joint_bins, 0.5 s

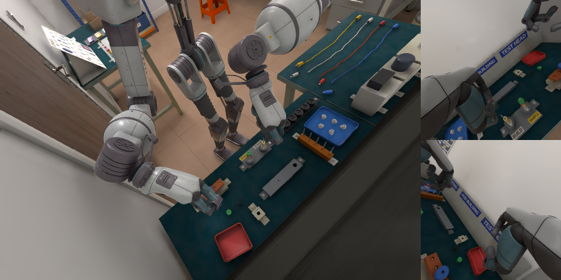R joints -6 13 46 123 57 -72 -43, 438 -528 966, 40 -4 -92, 89 23 38, 14, tips 24 34 133, 26 82 135, 8 54 93. L joints 68 12 -95 113 18 -80 78, 468 -242 928, 9 -5 -99, -88 46 -10, 3, tips 24 -40 133, 27 -72 135, 9 -56 78. Torso joints 569. Camera 612 -537 1470, -47 29 -83, 78 58 -24

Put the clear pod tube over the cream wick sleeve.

128 128 128 128 128 128 128 31 128 128 128 128 128 128 128 128 128 125 130 125 134 123 125 131 0 128 128 128 128 128 128 128 128 128 128
